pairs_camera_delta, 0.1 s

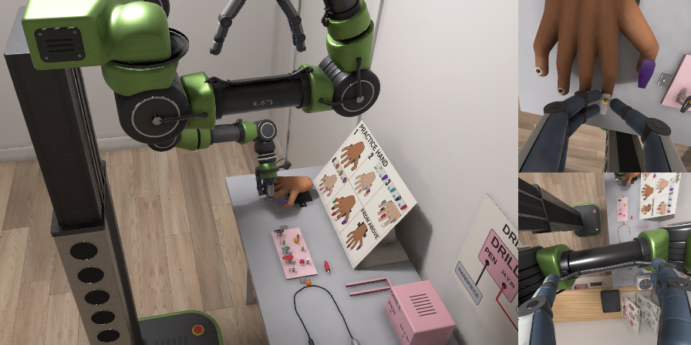R -1 -224 869, -4 76 65, 97 -12 19, 126, tips 0 -75 146, 12 74 147, -12 74 147. L 22 76 1722, -5 73 68, 33 66 -67, 12, tips 0 16 145, 12 -13 147, -12 -13 146. Base. Camera 2021, 3 -76 -65

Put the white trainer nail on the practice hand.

R: position x=+0 y=+0 z=+0 | L: position x=+0 y=+0 z=+0 grip=+2 thumb thumb_x=+0 thumb_y=+1 thumb_z=+0 index index_x=+0 index_y=-1 index_z=+0 middle middle_x=+0 middle_y=-2 middle_z=+0 | base forward=+0 left=+0 turn_left=+0.0
